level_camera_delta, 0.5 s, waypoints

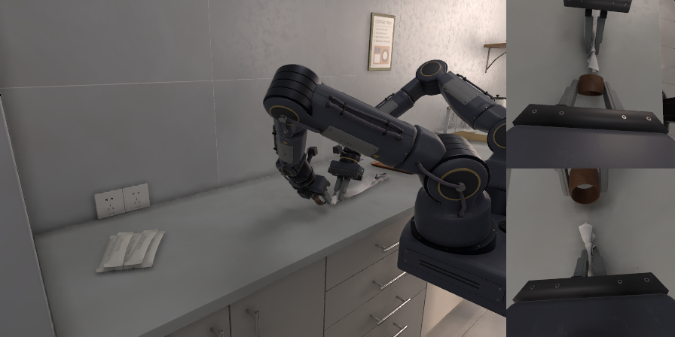R 285 413 1083, -34 87 -36, -73 0 69, 9. L 208 385 1004, 49 70 51, 72 0 -69, 45. Base. Camera 430, -1 27 96, 100 3 0

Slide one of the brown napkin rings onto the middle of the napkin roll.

R499474499500500500501 L508502508500500500490 B500500500
